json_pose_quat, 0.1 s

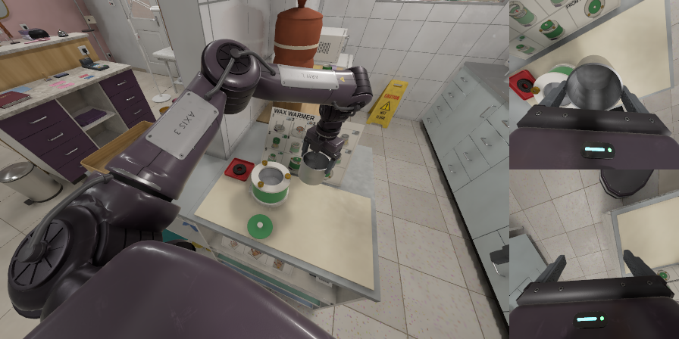R 459 -354 335, 0 0 -100, 0 100 0, 110. L 609 100 245, 0 0 -100, -32 -95 0, 98. Base. Head 34 48. Camera 123 40 692, 55 37 -74, 55 -83 0
{"right": {"position": [0.459, -0.354, 0.335], "rotation": [0.000, 0.000, -1.000, 0.000], "gripper": 0.110}, "left": {"position": [0.609, 0.100, 0.245], "rotation": [0.000, -0.986, 0.164, -0.001], "gripper": 0.098}, "base": [0.000, 0.000, 0.000], "head": [0.586, 0.837]}

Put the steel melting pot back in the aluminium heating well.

{"right": {"position": [0.459, -0.354, 0.336], "rotation": [0.000, 0.000, -1.000, 0.001]}, "left": {"position": [0.593, 0.140, 0.258], "rotation": [0.002, -1.000, -0.006, 0.000], "gripper": 0.091}}
